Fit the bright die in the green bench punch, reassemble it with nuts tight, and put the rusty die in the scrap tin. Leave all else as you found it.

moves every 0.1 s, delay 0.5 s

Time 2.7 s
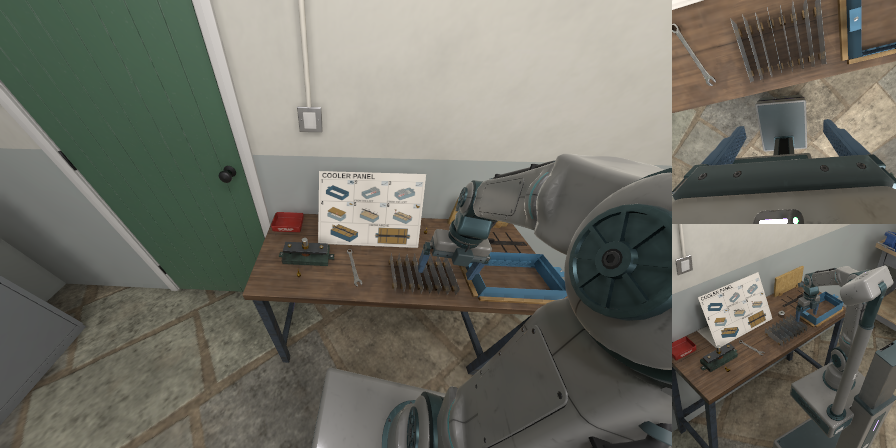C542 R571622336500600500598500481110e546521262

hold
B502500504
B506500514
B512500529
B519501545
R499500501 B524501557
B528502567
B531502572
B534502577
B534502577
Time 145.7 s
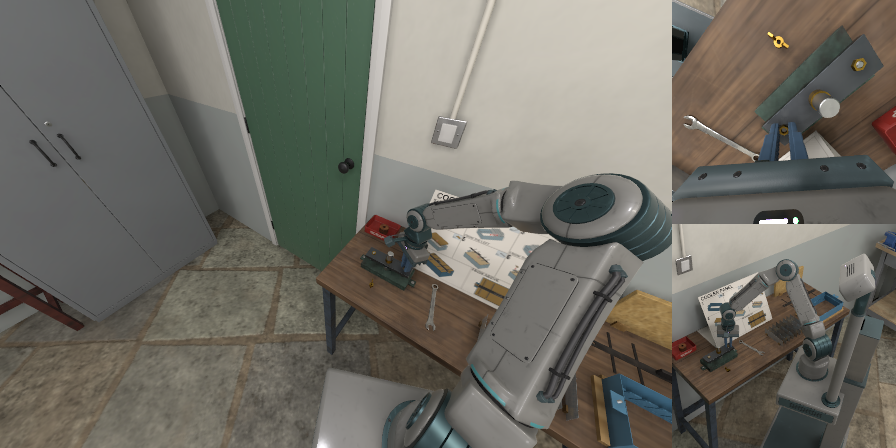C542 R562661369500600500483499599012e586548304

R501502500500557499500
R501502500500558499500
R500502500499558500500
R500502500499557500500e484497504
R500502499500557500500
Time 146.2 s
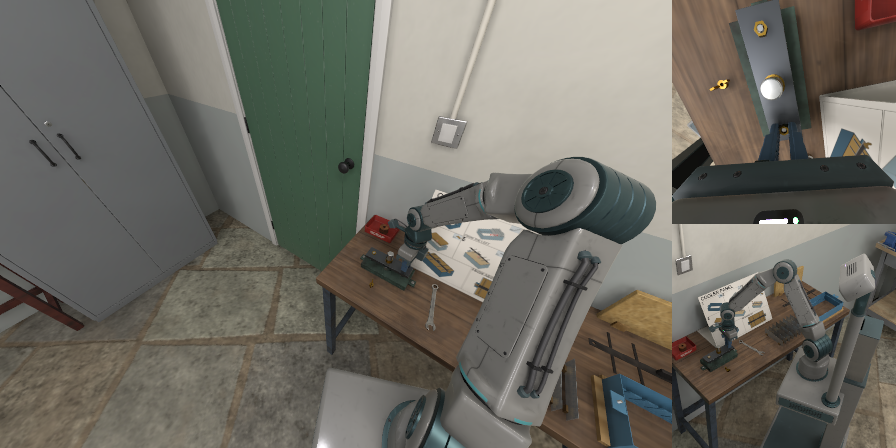C542 R562661369500600500568500574012e575543305

R500502499500557500500
R500502499500557500500
R500502499499557500500
R500502499499558500500
R500502499499558500500
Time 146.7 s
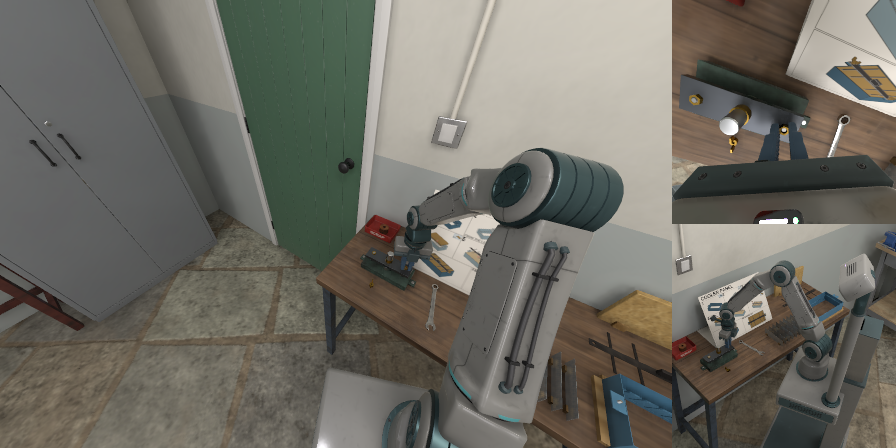C542 R562661369500600500596500472012e565540307

R500502500500557499500
R500502500500557499500e485501503
R500502500500557500500
R500502500500557500500
R500502500500557500500
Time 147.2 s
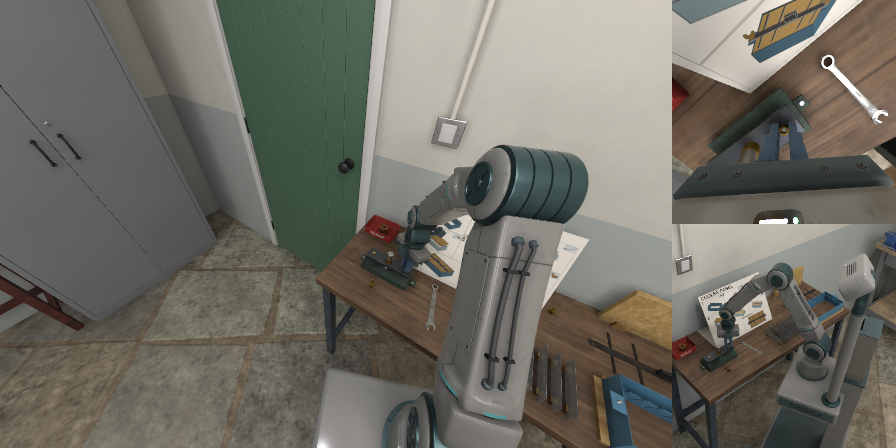C542 R562662369500600500537500407012e556539308

R500502500500557500500
R500502500500554500500
R500502500500535500500
R500502500500514500500
hold
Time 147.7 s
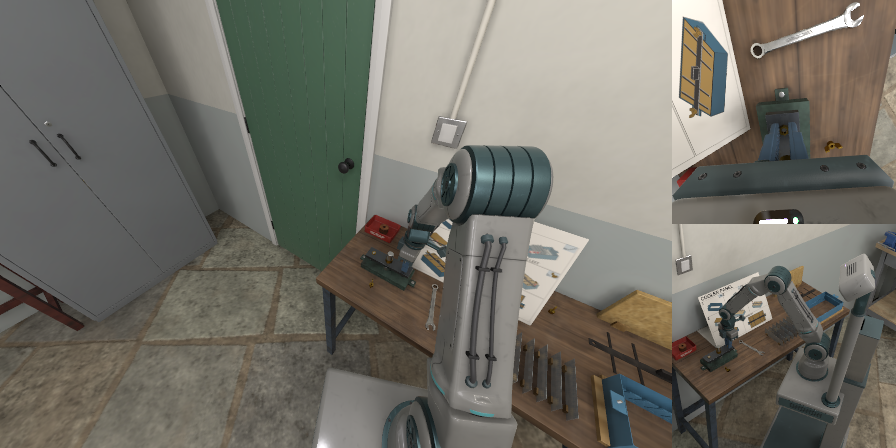C542 R562661369500600500433500425012e548539310

hold
R500502500499501500510
hold
R500501500500500500500
hold
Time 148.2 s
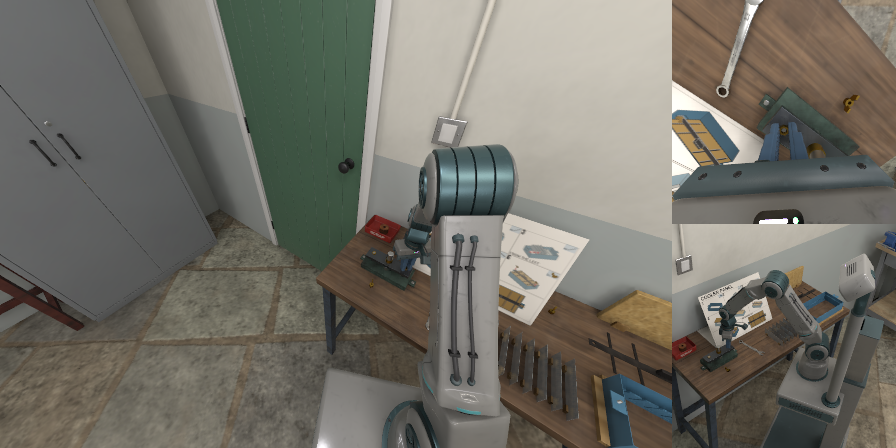C542 R562662369500600500401500487012e541540311

R501500500500487500500
R500500500500465500500
R500500500500449500500
R500499500500443500500
R500500500500441500500
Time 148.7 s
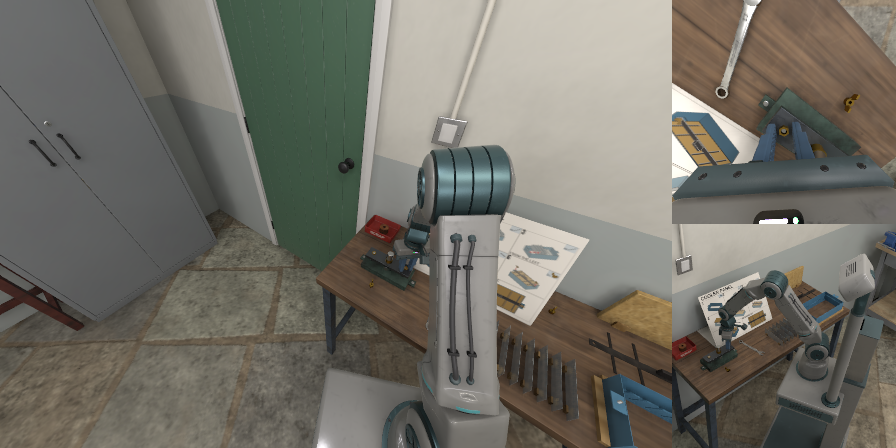C542 R562662368500600500401500487022e541540311

R500500500500441501500e522498496
R500500500500442501500
R501499500500442501500
R500500500500441500500
R500500500500441500500
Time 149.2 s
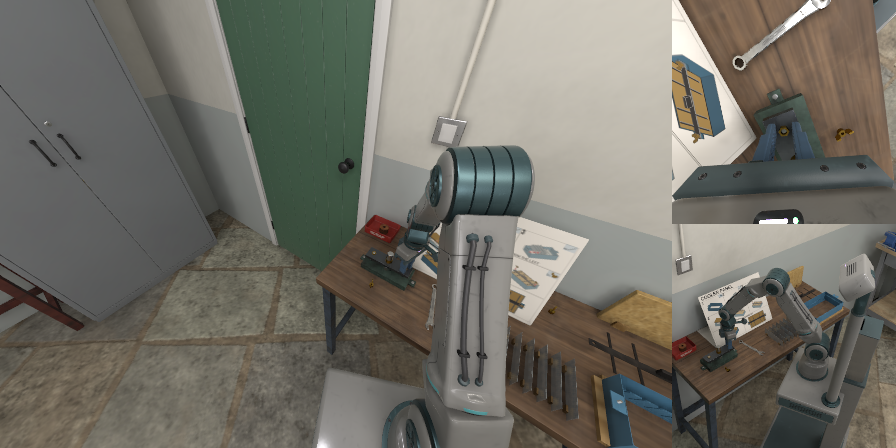C542 R562662368500600500427500432022e546539310

R500500500500442500500
R500500500500442501500
R500500500500442501500e522503497
R500500500500442500500
R500500500500442500500
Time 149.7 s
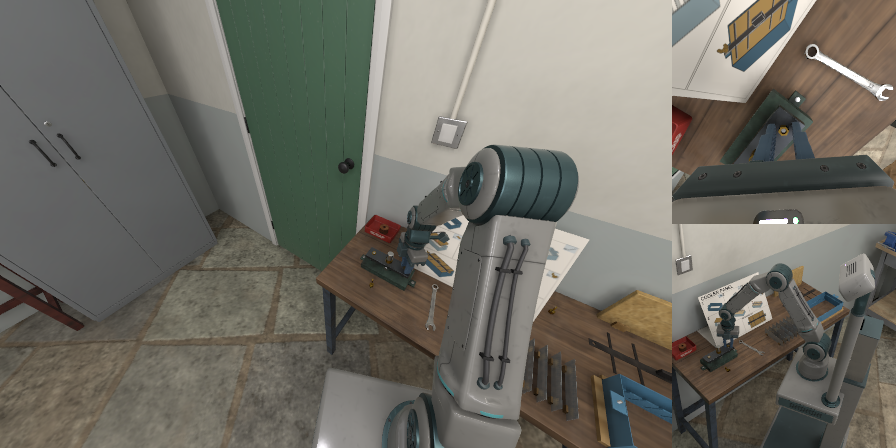C542 R562662368500600500513500401022e556539308

R499500500500441500500
R500500500500441501500
R500500499500442501500
R501500500500442500500e524508497
R500500500500442500500
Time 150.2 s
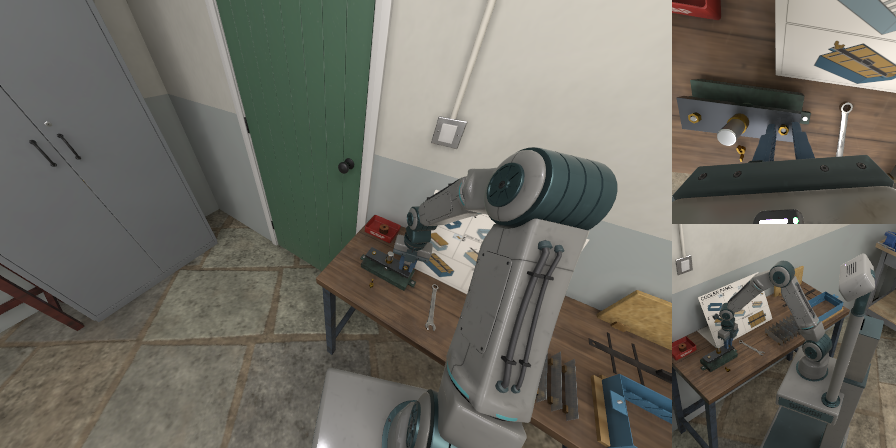C542 R562662369500600500596500471022e565540307

R500500500500442500500
R500500500500441500500
R500500500500441501500
R500500500500442501500
R500500500501442501500
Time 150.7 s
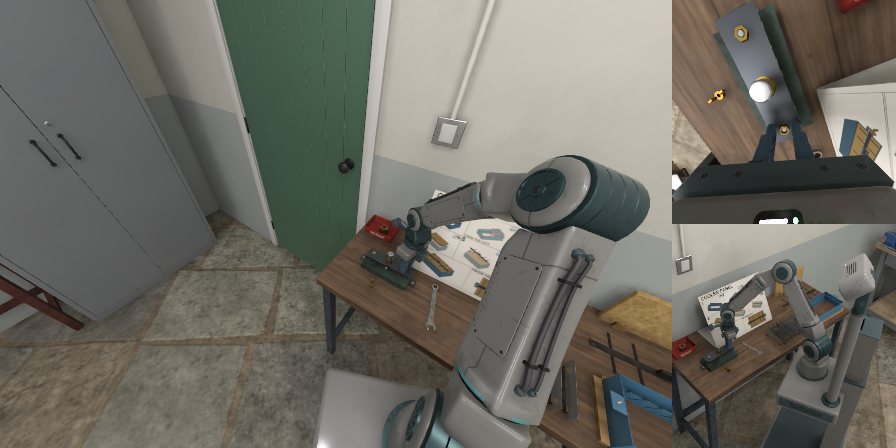C542 R562662368500600500580500560022e576543306

R500500500501442500500e524515497
R500500500500442500500
R500500500500441500500
R500500500500441500500
R500500500500442500500
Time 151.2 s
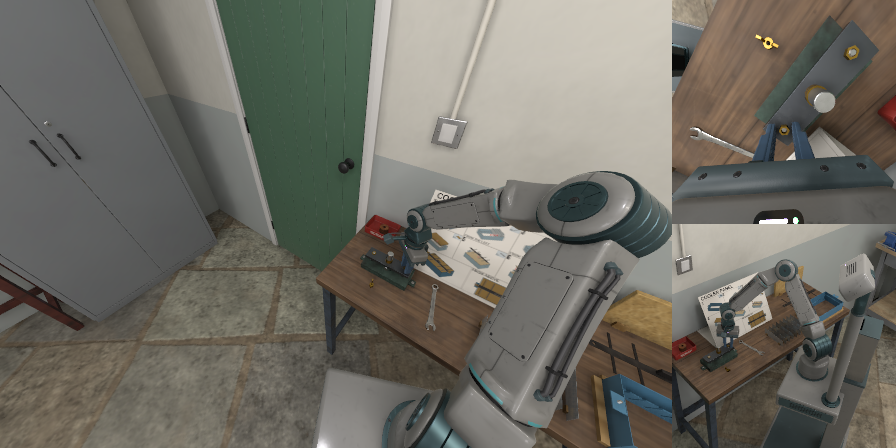C542 R562662368500600499487501599022e587548304

R500500500500454501500
R500500500500476501500
hold
hold
R500500500500501500478
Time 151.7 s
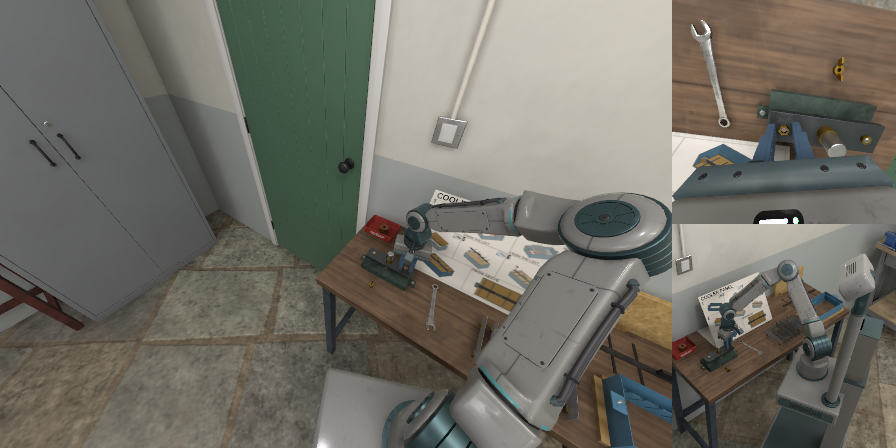C542 R562662368500600500404500529022e598556303

hold
hold
hold
R500500500500512500500
R500500500500535500500e491491501
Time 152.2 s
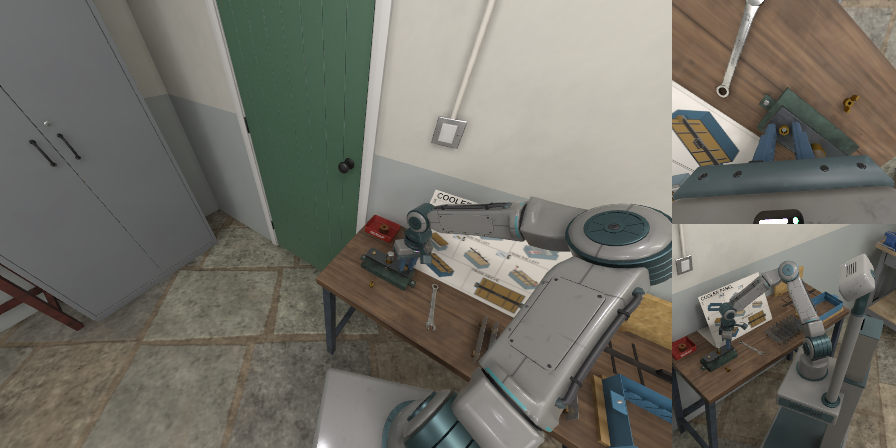C542 R562662368500600500401500487022e602560303

R500500500500552499500
R500500500500558499500
R500500500500558500500
R500500500500558500500
R500500500499558500500e479487502
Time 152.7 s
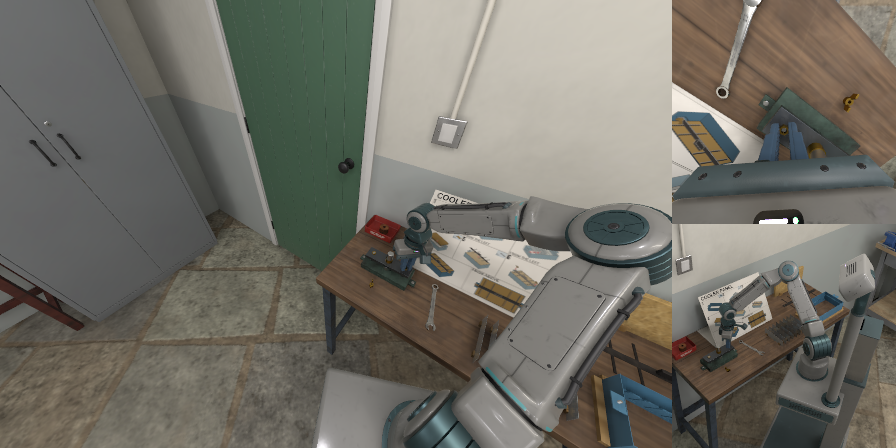C542 R562662369500600500401500489012e602559303

R500500500499559499500
R500500500499559499500
R501500500500559499500
R501500500500558500500e480490502
R501500500500558500500
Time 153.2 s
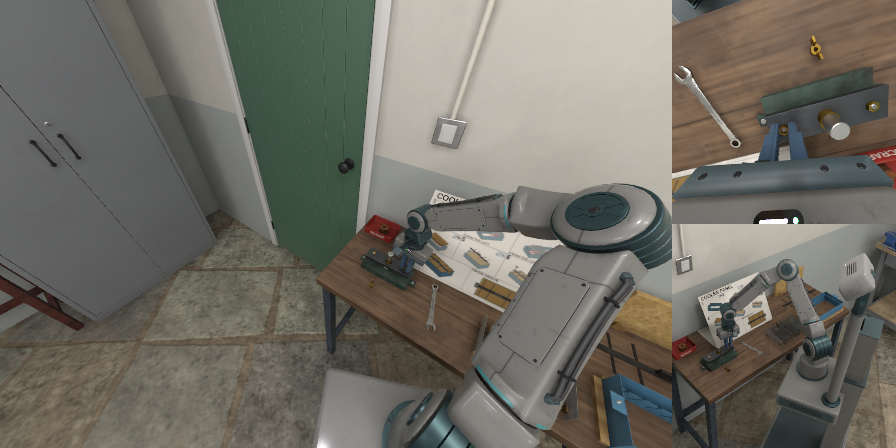C542 R562662369500600500439499580012e592551304

R500500500499558500500
R500500499499559499500
R500500499499559499500
R500500499500558500500e482495502
R500500499500558500500
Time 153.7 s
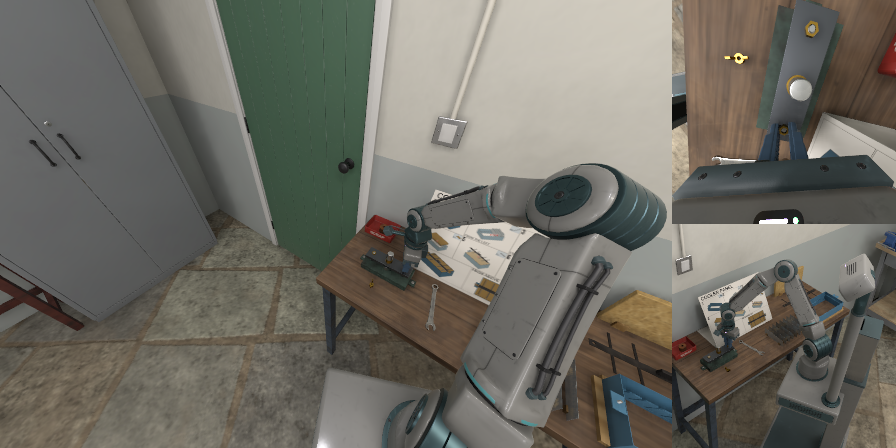C542 R562662369500600500539500592012e580545305

R500500499499558500500
R500500499499558500500
R500500499499558500500
R500500499500559499500
R500500500500559499500
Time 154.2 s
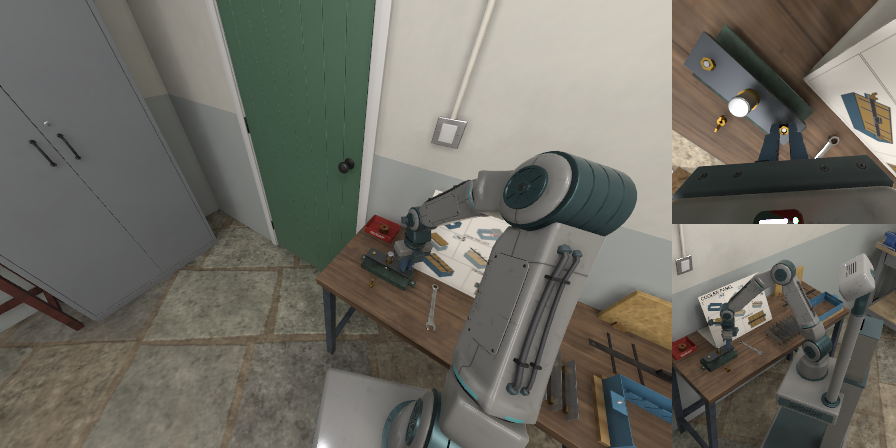C542 R562662369500600500599500512012e569541306

R500500500499558500500e485499503
R500500500500558500500
R500500500500558500500
R500500500500558500500
R500500500500559500500
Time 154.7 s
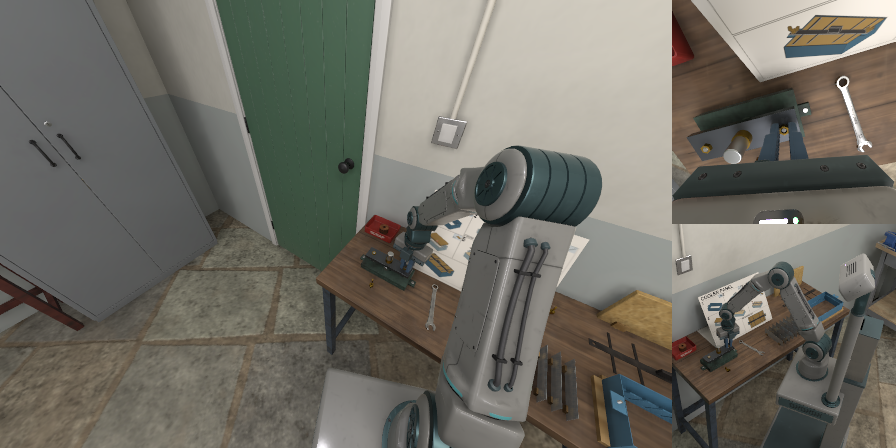C542 R562662369500600500560500420012e559539308

R500500500500559500500
R500500500500558500500
R500500500499558499500e484502503
R500500500499546500500
R500500500500524500500
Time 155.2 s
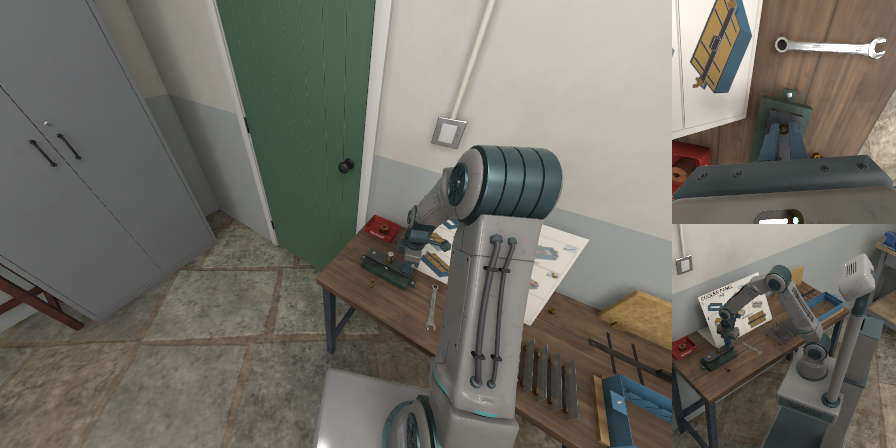C542 R562662369500600500462500408012e550539309

hold
hold
R500500500500500500510
hold
hold
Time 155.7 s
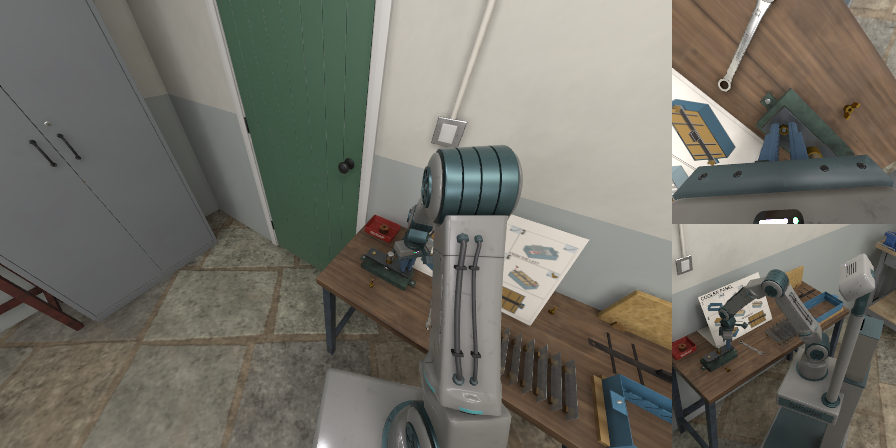C542 R562662368500600500402500482012e542540311

hold
R500500500500495500500
R500500500500476500500
R501500500500456500500
R501500500500444500500
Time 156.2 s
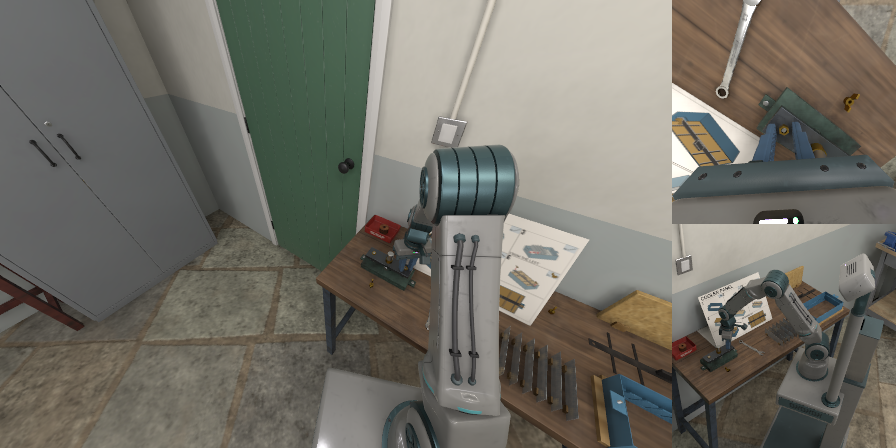C542 R562662369500600500401500488022e541540311

R500500500500442500500
R500500500500441500500
R500500500500441501500
R500500500500442501500
R500500500500442500500
R500500500500442500500
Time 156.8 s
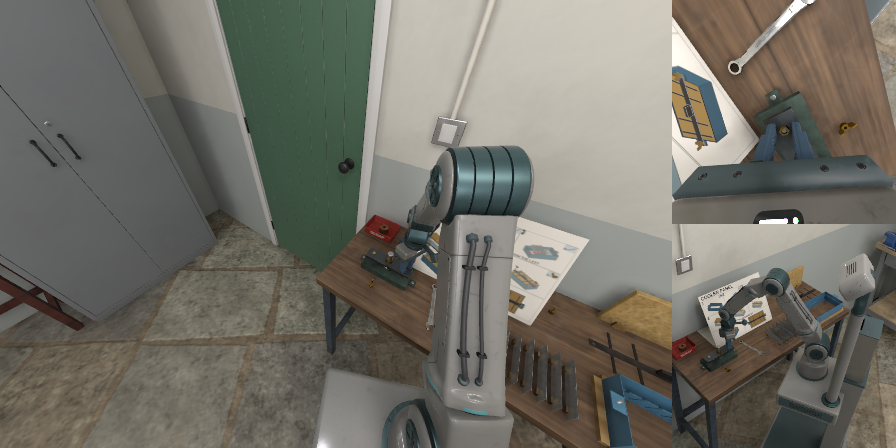C542 R562662369500600500420500440022e546539310

R500500500500441501500e522502496
R500500500500441501500
R501500499500442500500
R500500499500442500500
R500500500500442500500
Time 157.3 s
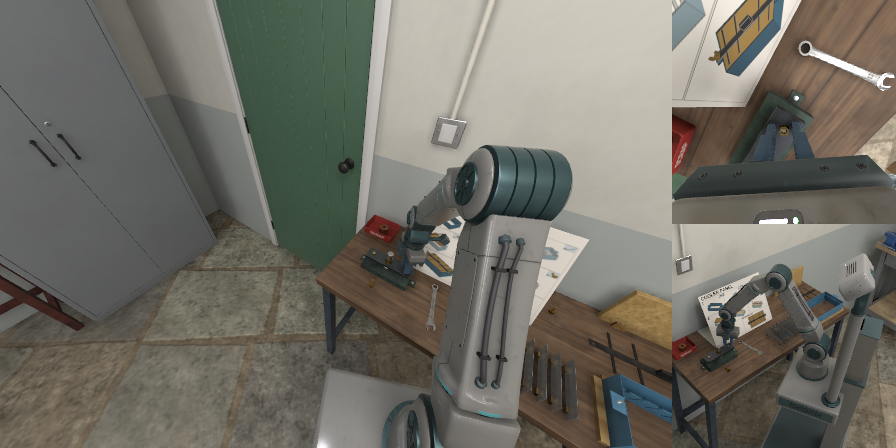C542 R562662369500600500513500401022e554539309

R500500500500442501500
R500500500500442501500e523505497
R500500500500441500500
R500500500500441500500
R499500500500442500500
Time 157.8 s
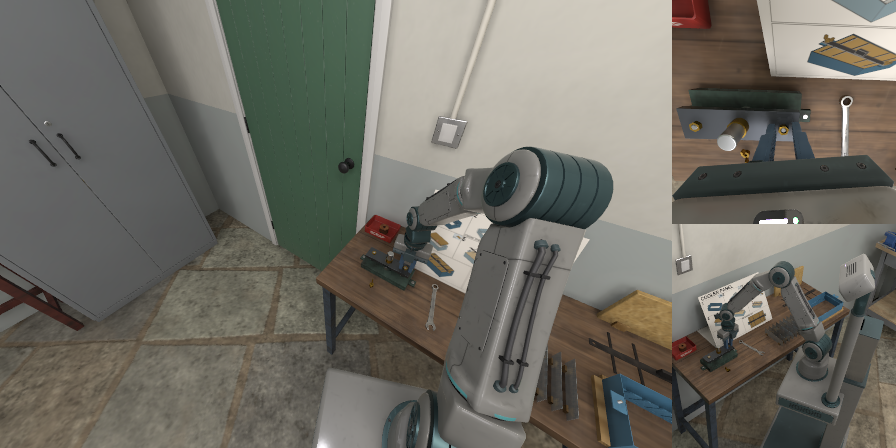C542 R562662368500600500592500461022e564540307

R500500500500442500500
R500500500500442501500e525510497
R500500500500441501500
R501500500501441500500
R500500500501442500500
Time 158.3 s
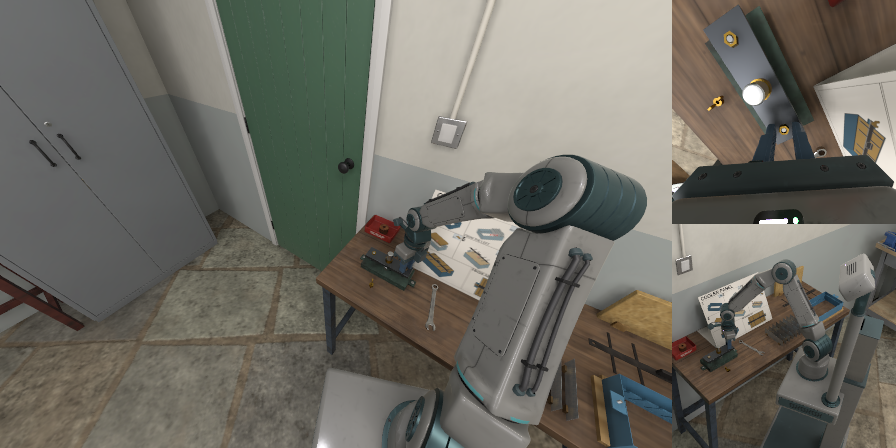C542 R562662369500600500579500561022e575543306

R500500500500442500500
R500500500500442500500e525517498
R500500500500441500500
R500500500500442501500
R500500500500442501500
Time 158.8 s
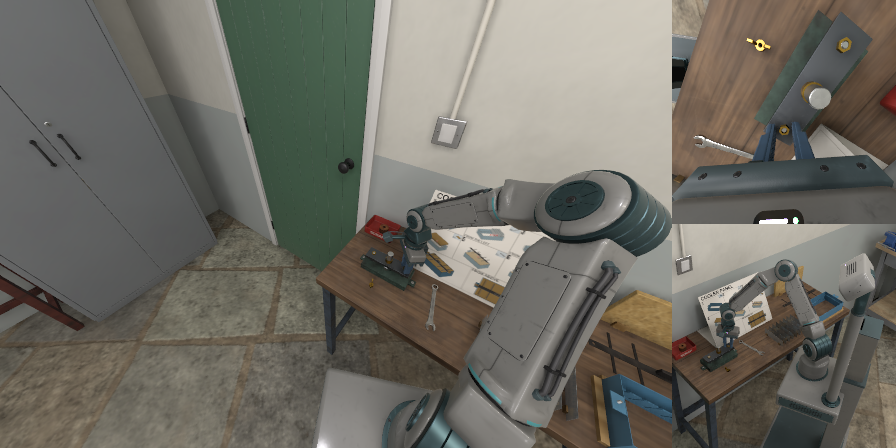C542 R562662369500600500487500599022e586548304

R500500500500445500500
R500500500500464500500
hold
hold
R500500499500500500478
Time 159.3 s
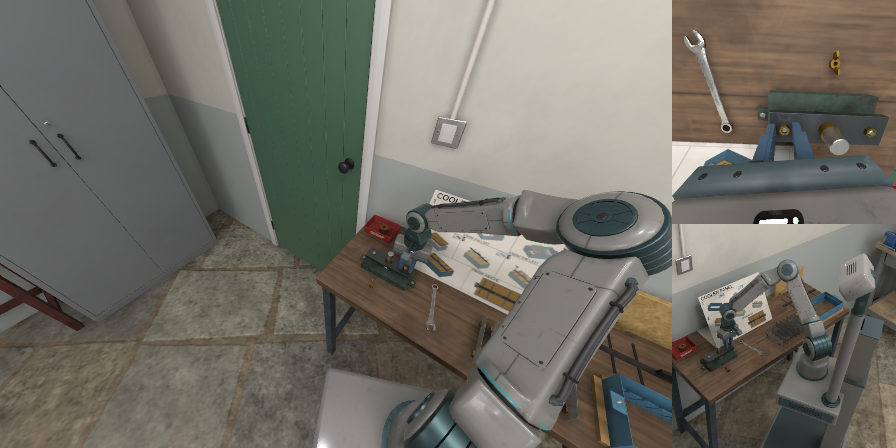C542 R562662369500600500408500539022e598556304

hold
hold
R500500500
R500500500500504500500
R500500500500524500500
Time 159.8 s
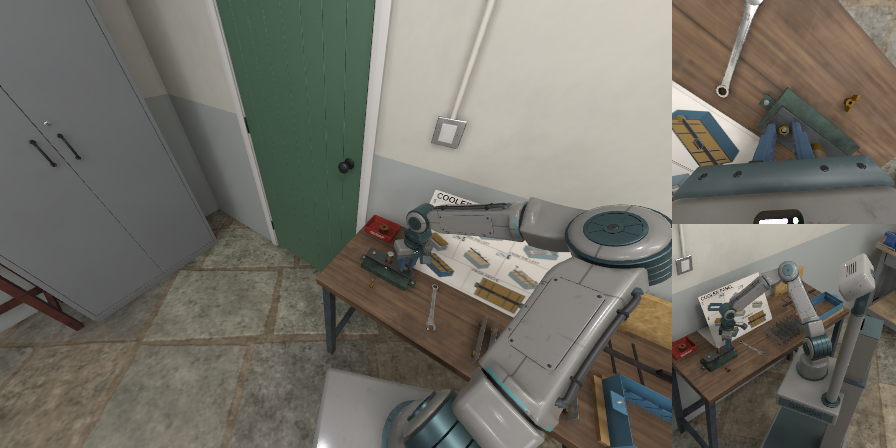C542 R562662369500600500401500487022e603561303

R500500500500545500500e487487500
R500500500500556500500
R500500500500558499500
R500500500499558499500
R500501500499559500500
R500501500500559500500e480487502
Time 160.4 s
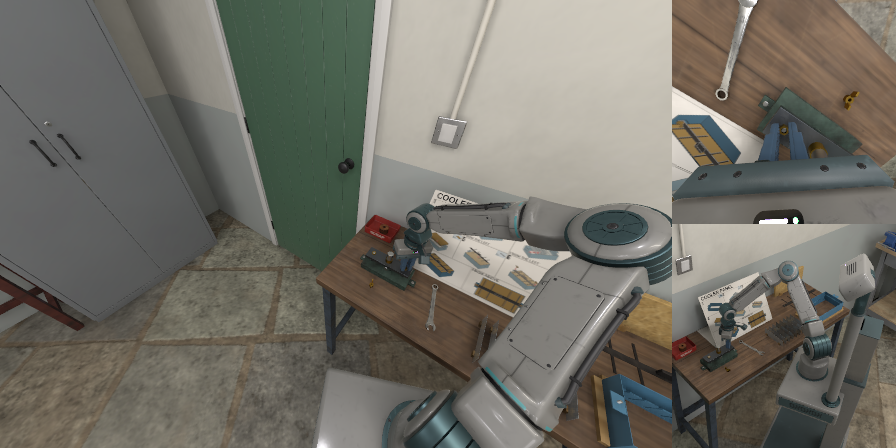C542 R562662369500600500400500500012e601559303

R500501500500558499500
R500501500499558499500
R500501500499559499500
R500501500500559500500
R500501500500558500500
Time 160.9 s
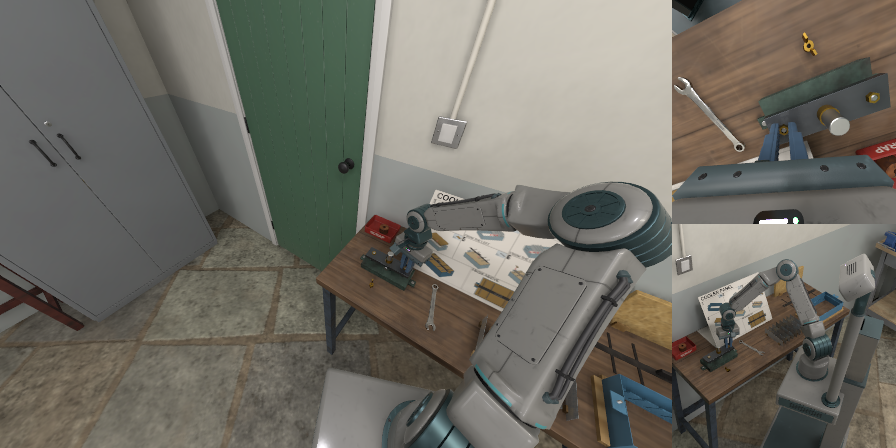C542 R562662369499600500448500586012e591551304

R500501500500558500500e481493502
R500501500499558500500
R500501499499558500500
R500501499499559499500
R500501500499559499500
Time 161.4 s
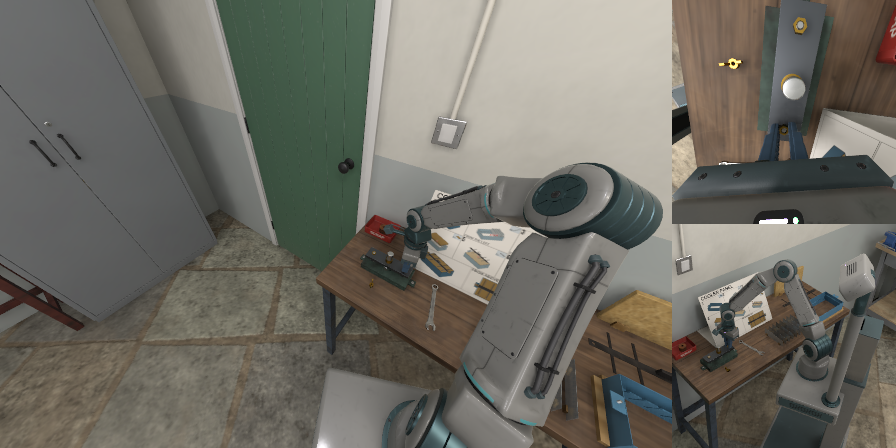C542 R562662369500600500548500587012e579545305

R500501500500558500500
R500500500500558500500
R500501500500558500500e484498502
R500501500500558500500
R500501500500558500500
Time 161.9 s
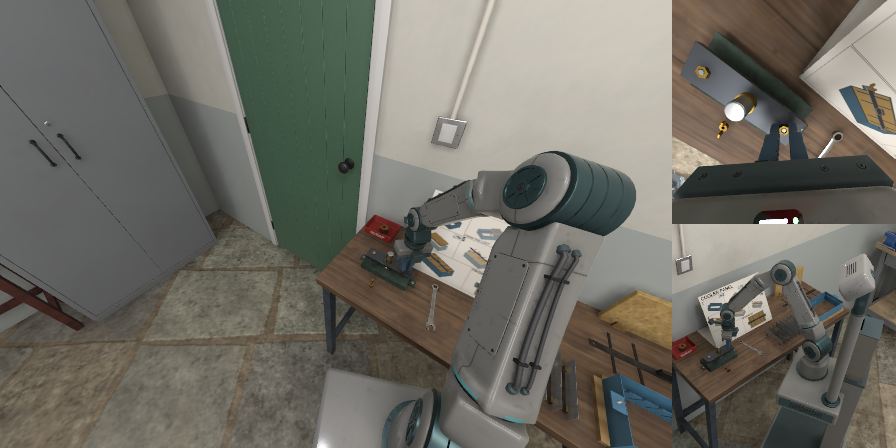C542 R562662369500600500599500513012e569541307

R500501500499559500500
R500501500499559500500
R500501500500558499500
R500501500500558499500
R500501500500558500500e485500503
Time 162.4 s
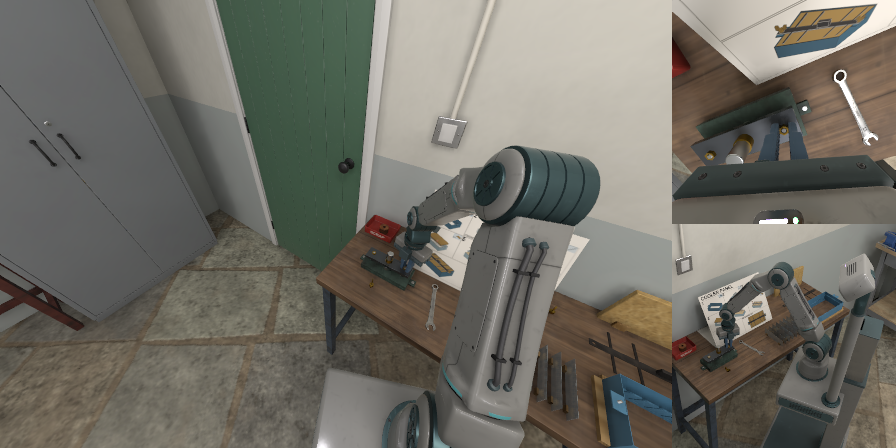C542 R562662369500600500552500415012e559539308

R500500500500558500500
R500500500500559500500
R500500500499555500500
R500500500500535500500
R500500500500514500500
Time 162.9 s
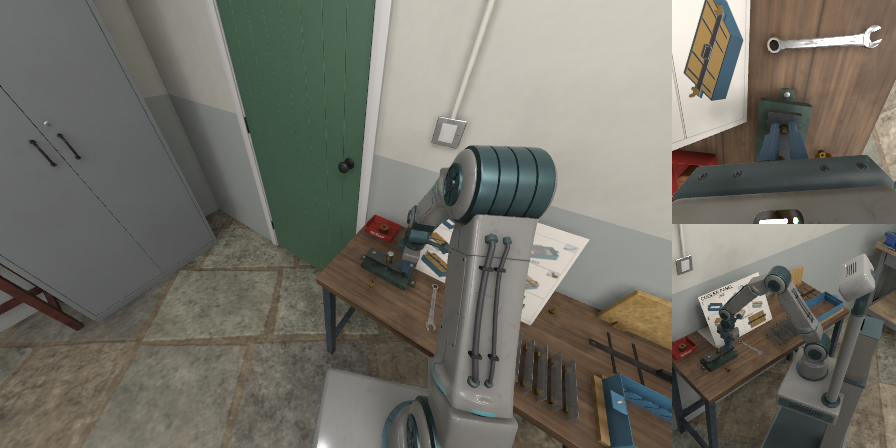C542 R562662369500600500452500412012e549539310

hold
hold
R500500500500499500510
hold
hold
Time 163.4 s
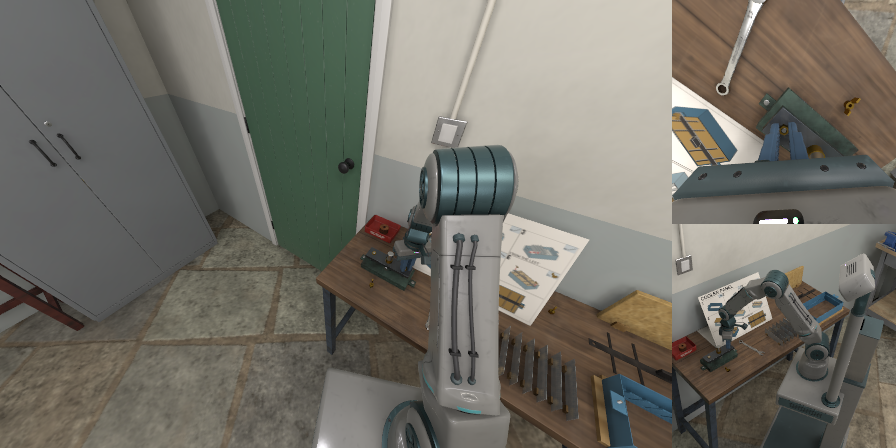C542 R562662369500600500402500483012e541540311

hold
R500500500500496500500
R500500500500477500500
R501500500500456500500
R501500500500444500500
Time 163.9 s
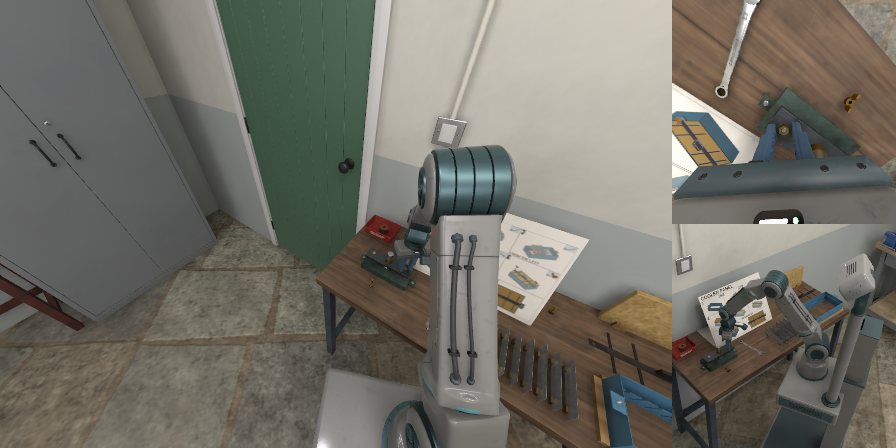C542 R562662369500600500401500487022e541540311

R500500500500441500500e521498496
R500500500500441500500
R500500500500442500500
R500500500500442500500
R500500500500442501500
R500500500500442501500
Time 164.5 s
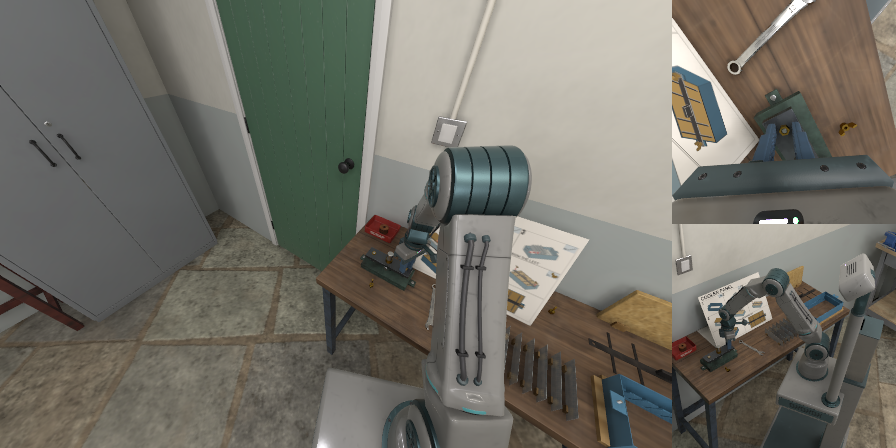C542 R562662369500600500420500440022e545539310

R500500500500442501500
R500500500500441500500
R500500500500441500500e521503497
R500500500500442500500
R500500499500442500500
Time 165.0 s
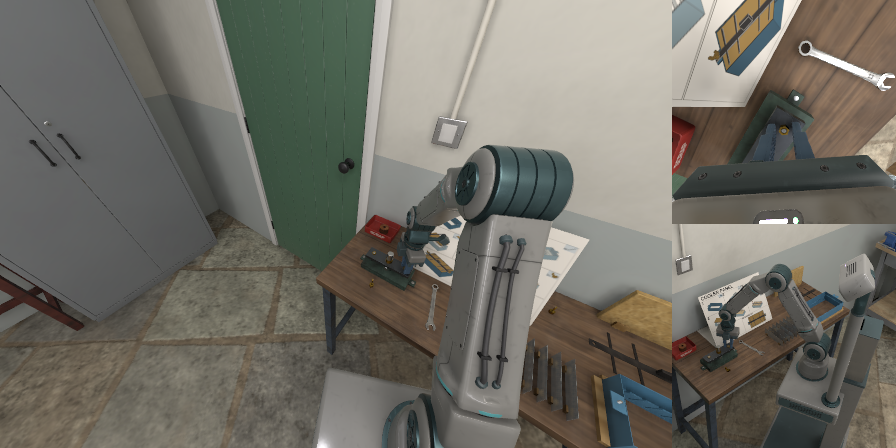C542 R562662369500600500513500401022e555539309

R500500499500442500500
R500500500500441501500
R500500500500441501500
R500500500500442500500
R500500500500442500500e523508497
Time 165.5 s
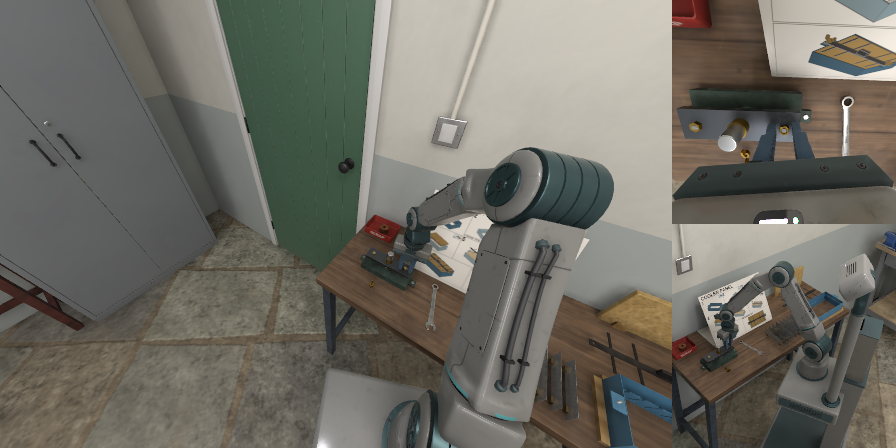C542 R562662369500600500588500452022e565540307

R500500500500442500500
R501500500500442501500
R500500500500441500500
R500500500501441500500
R500500500500442500500e524514498
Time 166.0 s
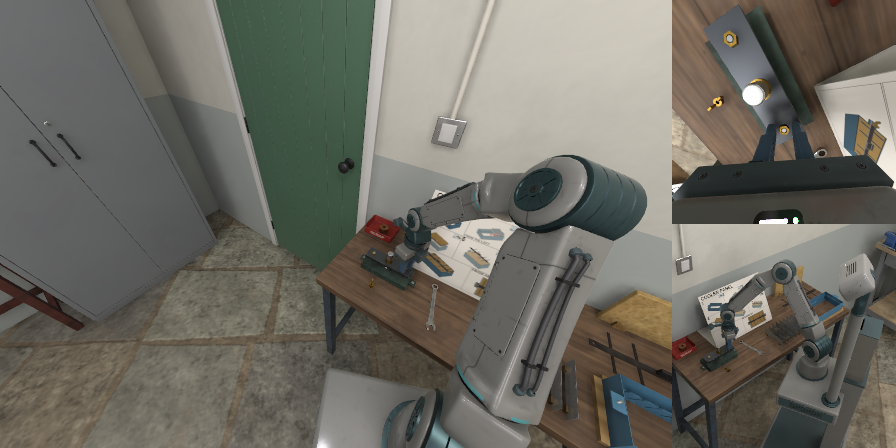C542 R562662369500600500580500561022e575543306

R500500500500442501500
R500500500500442501500
R500500500500441500500
R499500500501441500500
R500501500500442500500
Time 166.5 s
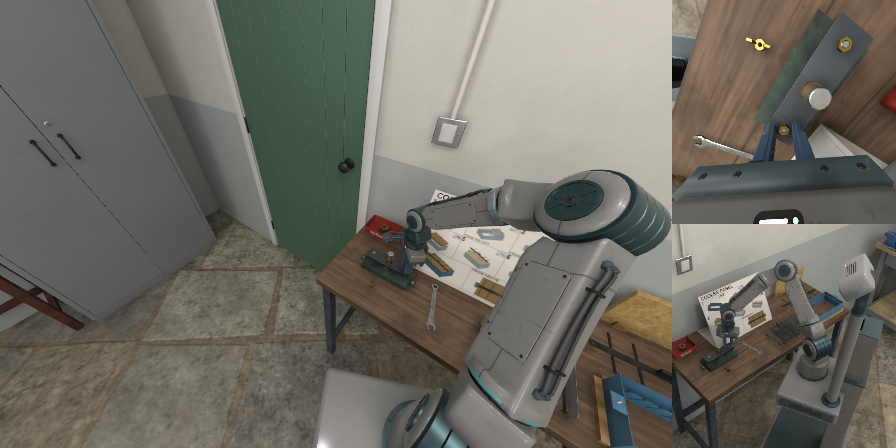C542 R562662369500600500487500599022e586548305

R501500500500446500500
R500500500500465500500e514513499
R500500500500486501500
hold
R500500500500500500486
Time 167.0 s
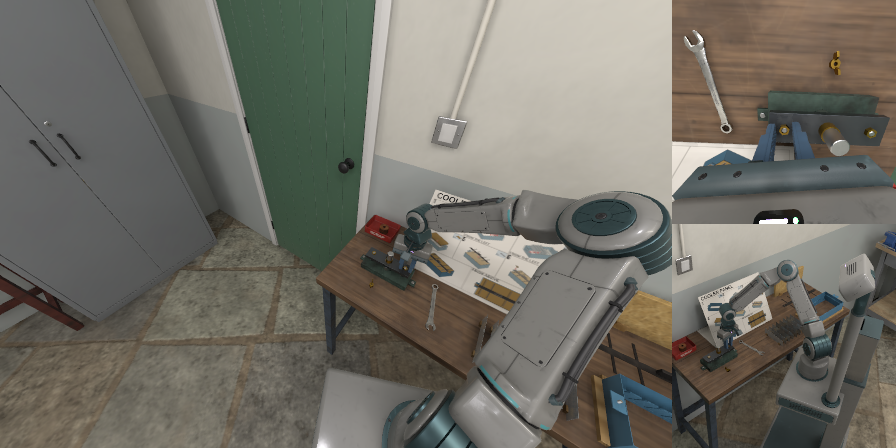C542 R562662369500600500408500538022e598556304

hold
R500500500
hold
R500500500500504500495
R500500500500523500500
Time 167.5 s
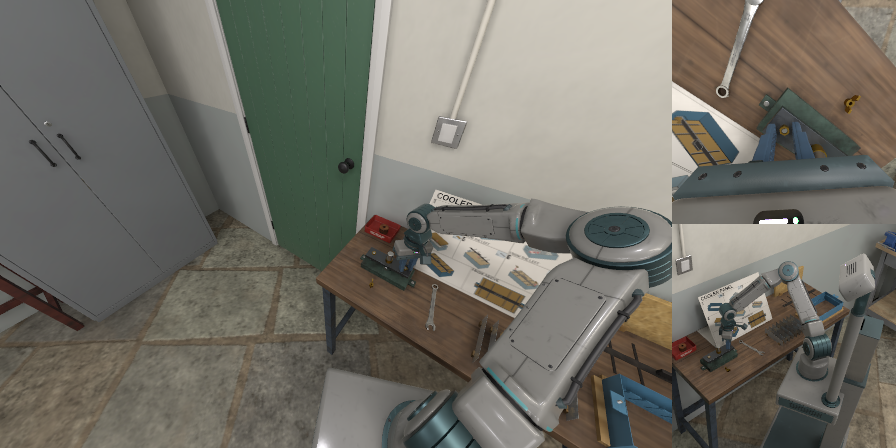C542 R562662368500600500401500487022e604561303

R500500500500544500500
R500500500500555500504
R500500500500558499500
R500500500499558499500e480484502
R500500500499558499500
R500500500500557500500
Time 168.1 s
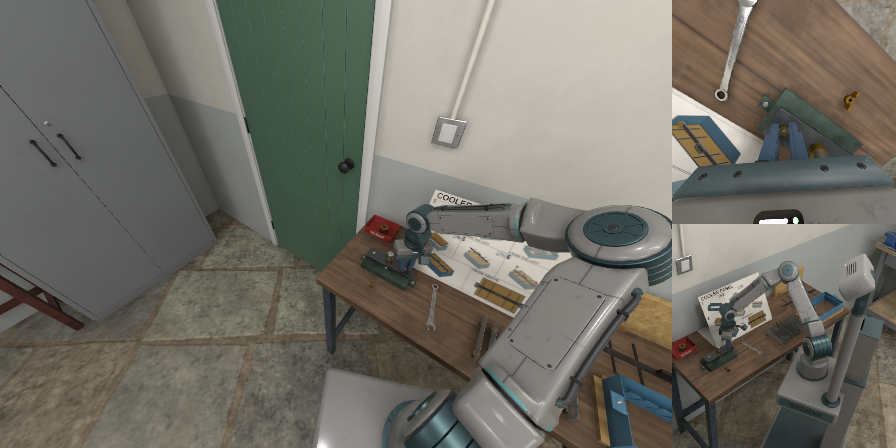C542 R562662369500600500400500492013e602560303

R500500500500557500500
R501500500500557499500
R501500500499558499500
R501500500499558500500e480491502
R500500499500558500500
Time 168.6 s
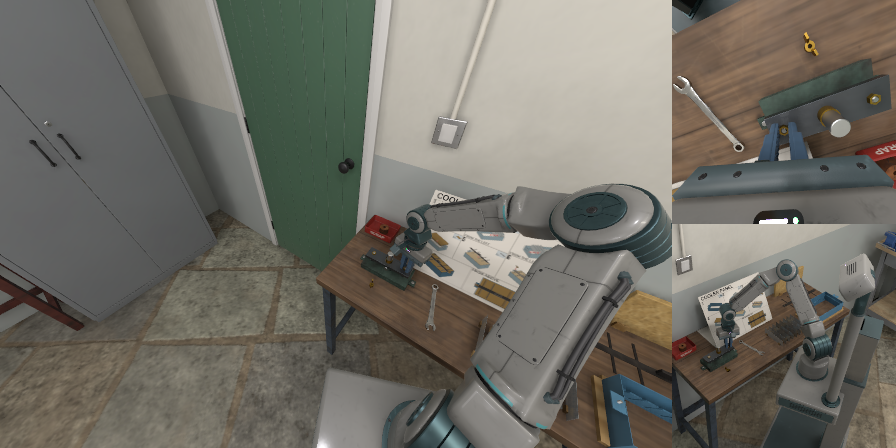C542 R562662369500600500447500585013e592552304

R500500499500557499500
R500500499499557499500
R500500499499558500500
R500500499499558500500e483495503
R500500499500557500500
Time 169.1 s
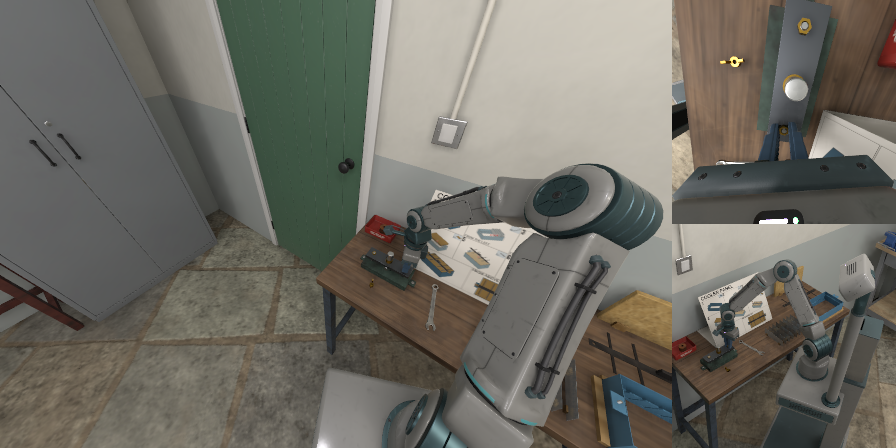C542 R562662369500600500545500589013e580545305

R500500499500557500500
R500500499499557500500
R500500499499557500500
R500500499499558500500
R500500499500558499500
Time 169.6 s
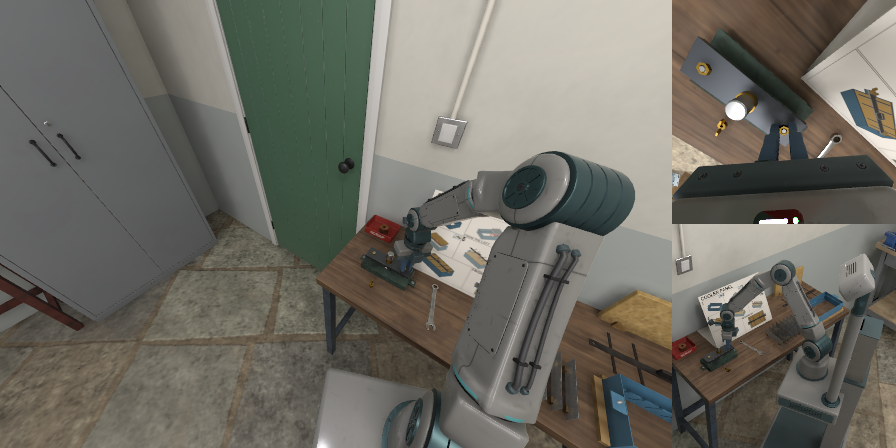C542 R562662369500600500600500507013e569541307

R500500500500557499500e484499502
R500500500500557500500
R500500500500558500500
R500500500500558500500
R500500500500557500500
